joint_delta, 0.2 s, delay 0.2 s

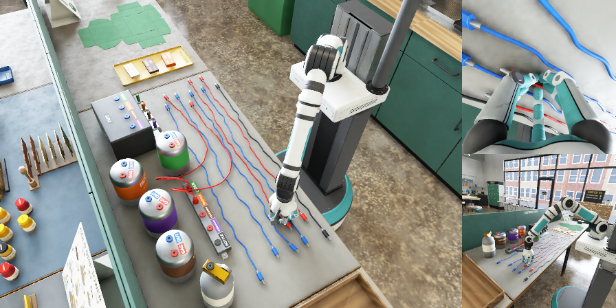R joints -40 57 88 0 35 149, 503 379 15, 0 0 -100, -32 -95 0, 15, tips 0 -14 147, 12 -4 147, 10 12 147, -11 12 147, -27 -9 146. Torso joints 748. Base. Camera 1008 911 1285, -30 -56 -78, -88 47 0

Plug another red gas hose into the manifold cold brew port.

R500505499500496500490t500523486i473509479m481475478r521475478l529510482 B500500500
